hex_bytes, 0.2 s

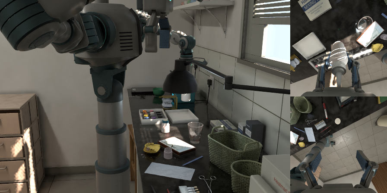R 30 65 688, 0 100 0, -33 0 -94, 96. L 205 321 1472, 0 100 1, -40 1 -92, 45. Base. Camera 573, 0 25 97, 100 1 0

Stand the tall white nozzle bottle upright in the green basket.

8057FE801800800800001A2E8D27ED80280294591F800800800
